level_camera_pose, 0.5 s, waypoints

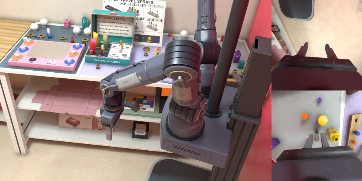R 447 892 1614, 0 100 0, -98 0 19, 27. L -51 822 815, 0 100 0, -35 0 -94, 60. Base. Camera 1749, 3 61 80, 100 -5 0
R612723654500600500402500519027 L487705454500600500465500406060 B500500500

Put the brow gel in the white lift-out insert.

R612726654500600500402500519022
